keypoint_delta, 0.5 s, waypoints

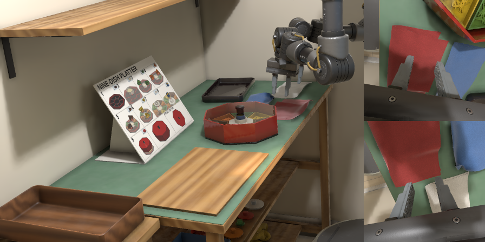R 388 598 2204, -14 99 7, -89 -15 44, 36. L 309 597 2042, -13 99 6, -89 -15 44, 37. Base. Camera 695, -3 31 95, 99 10 0

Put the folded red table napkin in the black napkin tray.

R516520488509497497516505493 L513521491512505495513499494
